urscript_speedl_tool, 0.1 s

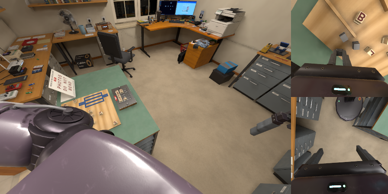R 371 282 71, 0 100 0, -82 0 58, 110. L -398 630 199, 0 100 1, 34 -1 94, 18. Base. Head 35 50. Camera 662, 0 77 64, 100 0 0

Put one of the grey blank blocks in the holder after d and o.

speedl(in_tool([0.000, 0.000, 0.000, 0.00, 0.00, 0.00]), a=5) # right
rq_move(0) # right
speedl(in_tool([-0.005, 0.039, -0.132, 0.00, 0.00, -0.26]), a=5) # left
rq_move(231) # left
set_base([0.000, 0.000, 0.00])
set_head([0.00, 0.00])
